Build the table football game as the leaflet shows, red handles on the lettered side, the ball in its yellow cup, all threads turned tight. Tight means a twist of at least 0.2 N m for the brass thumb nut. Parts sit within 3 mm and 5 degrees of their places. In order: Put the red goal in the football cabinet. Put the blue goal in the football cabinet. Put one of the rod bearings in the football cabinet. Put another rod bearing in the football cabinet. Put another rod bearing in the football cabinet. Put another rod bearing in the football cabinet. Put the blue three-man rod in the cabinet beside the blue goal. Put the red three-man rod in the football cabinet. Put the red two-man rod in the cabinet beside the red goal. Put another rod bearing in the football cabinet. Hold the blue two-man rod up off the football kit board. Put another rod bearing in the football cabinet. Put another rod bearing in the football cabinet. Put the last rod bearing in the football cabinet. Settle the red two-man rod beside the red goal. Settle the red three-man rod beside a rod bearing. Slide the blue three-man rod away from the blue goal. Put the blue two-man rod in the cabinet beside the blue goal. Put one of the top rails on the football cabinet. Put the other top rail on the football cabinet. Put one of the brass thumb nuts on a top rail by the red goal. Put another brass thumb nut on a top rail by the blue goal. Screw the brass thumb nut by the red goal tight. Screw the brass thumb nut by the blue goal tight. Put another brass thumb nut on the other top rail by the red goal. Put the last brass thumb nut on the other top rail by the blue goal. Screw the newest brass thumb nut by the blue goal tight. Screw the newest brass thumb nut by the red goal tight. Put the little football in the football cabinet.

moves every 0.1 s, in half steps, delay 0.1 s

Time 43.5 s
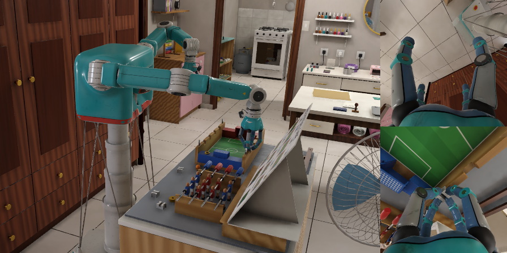C520 R563650608499600499592501460014t500486623i514500623m500513623r486500623e492587605 L502627766500600500481500402126t500573623i573500623m500427623r427500623e465563828

Rt500498500i502500500m500502500r498500500
Rt500497500i503500500m500503500r497500500
Rt500496499i504500499m500504499r496500499
Rt500496500i506500500m500506500r494500500
Ri506500501r494500500
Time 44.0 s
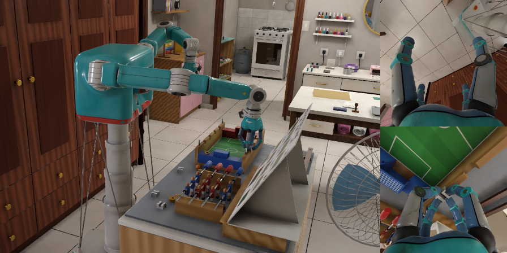C520 R563650608499600499592501460021t500482623i516500622m500517623r483500623e492587605 L502627766500600500481500402126t500573623i573500623m500427623r427500623e465563828

Ri506500501m500503500r495500500
R498486501t500499500r496500500
R498468501i505500501r499500500
R499446498i501500501r501500500
R499434498502502499500i498500500
